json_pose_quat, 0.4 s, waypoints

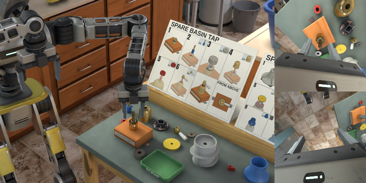R 341 -6 341, 0 0 -100, 0 100 0, 110. L 401 316 109, 0 0 -100, 51 86 0, 55. Base. Camera 1459 -408 1052, -69 48 -55, 57 82 0
{"right": {"position": [0.341, -0.006, 0.341], "rotation": [0.000, 0.000, -1.000, -0.001], "gripper": 0.110}, "left": {"position": [0.401, 0.316, 0.109], "rotation": [0.002, 0.266, 0.964, 0.001], "gripper": 0.055}, "base": [0.000, 0.000, 0.000]}

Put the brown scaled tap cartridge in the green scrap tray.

{"left": {"position": [0.400, 0.317, 0.103], "rotation": [0.002, 0.329, 0.944, 0.001]}}
